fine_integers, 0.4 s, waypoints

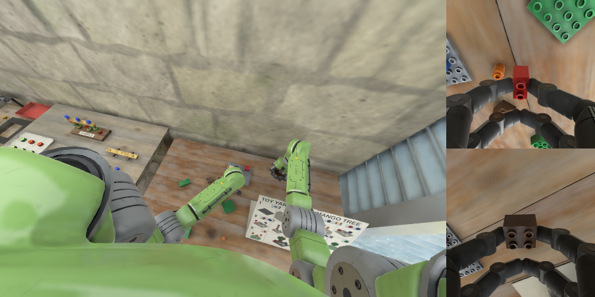R 488 -196 107, -8 6 -100, -45 -89 -2, 25, tips 18 -20 146, 18 21 146, -18 6 141, -18 -4 140. L 344 103 67, 6 29 -96, -96 27 2, 9, tips 18 12 145, 18 -13 145, -18 -5 143, -18 5 143. Base. Camera 99 17 901, 52 14 -85, 25 -97 0
48820,-19638,10671,-30121,7228,1413,2477,1836,-2002,14574,1842,2075,14590,-1842,633,14075,-1842,-379,14028,34420,10263,6677,-17529,23124,2891,893,1835,1191,14537,1842,-1301,14545,-1842,-486,14276,-1842,480,14278,0,0,0

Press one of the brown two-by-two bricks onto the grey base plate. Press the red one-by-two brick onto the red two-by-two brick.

48933,-19592,13453,-30722,6407,0,1034,1836,815,13268,1842,-1774,12566,-1842,-1365,12834,-1842,1535,12919,43822,3829,8570,-8915,27368,1030,0,1835,-1239,13194,1842,2330,12299,-1842,2191,12545,-1842,-2198,12547,3,9,1
